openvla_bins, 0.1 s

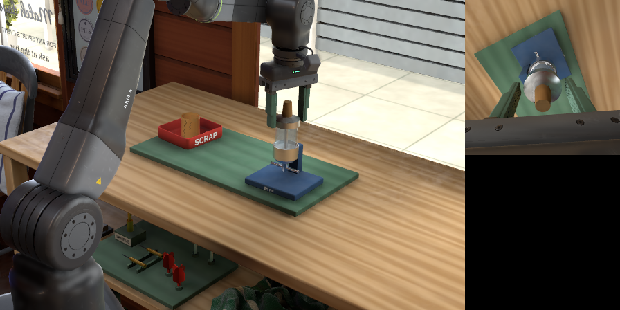R 112 -76 1590, -1 91 41, -86 20 -47, 65. Base. Camera 754, 1 -91 -41

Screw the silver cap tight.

128 128 128 128 127 128 58 128 128 128
